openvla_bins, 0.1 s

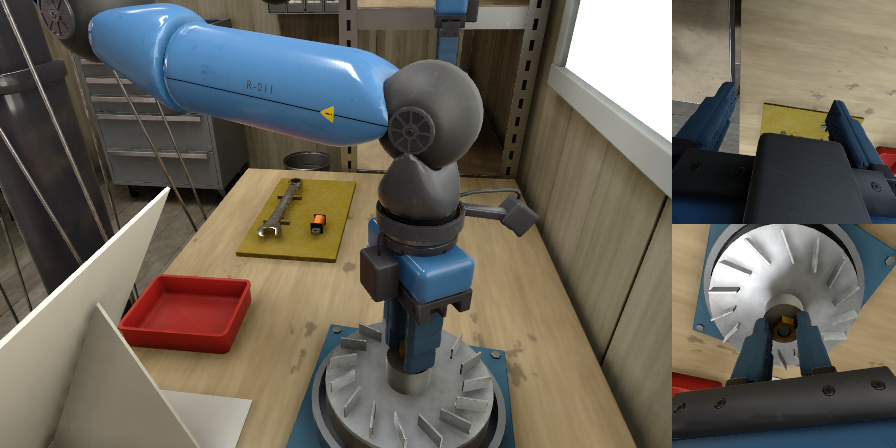R 71 116 430, 3 86 50, 37 46 -81, 27. L 195 -281 809, 2 86 50, -16 50 -85, 94. Base. Camera 424, -2 -86 -50

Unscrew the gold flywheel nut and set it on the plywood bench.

128 128 128 128 128 128 0 128 128 128 128 128 128 255 128 128 128
